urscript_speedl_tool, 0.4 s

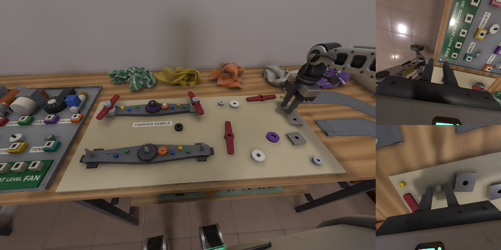R 405 397 439, 0 100 0, 9 0 -100, 30. L -467 255 107, 0 100 0, -7 0 100, 24. Base. Head -10 49. Camera 1269, 0 76 65, 100 0 0

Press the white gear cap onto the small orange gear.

speedl(in_tool([0.000, 0.001, 0.010, 0.00, 0.00, 0.00]), a=5) # right
rq_move(185) # right
speedl(in_tool([0.000, 0.000, 0.000, 0.00, 0.00, 0.00]), a=5) # left
rq_move(199) # left
set_base([0.000, 0.000, 0.000])
set_head([0.00, 0.00])
